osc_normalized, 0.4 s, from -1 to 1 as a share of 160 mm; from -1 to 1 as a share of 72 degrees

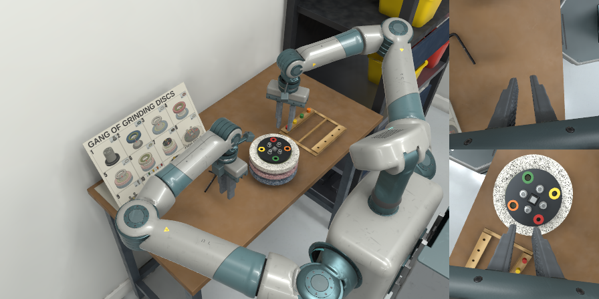R 506 -284 186, 0 0 -100, 96 29 0, 28. L 493 39 147, 0 0 -100, -100 7 0, 22. Base. Camera -75 694 1275, 45 -51 -73, -77 -64 -2

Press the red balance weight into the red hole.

[0.213, -0.445, -0.171, 0.002, 0.006, 0.124, 0.56, 0.000, -0.002, 0.000, 0.000, 0.000, 0.000, 0.66, 0.000, 0.000, 0.000]
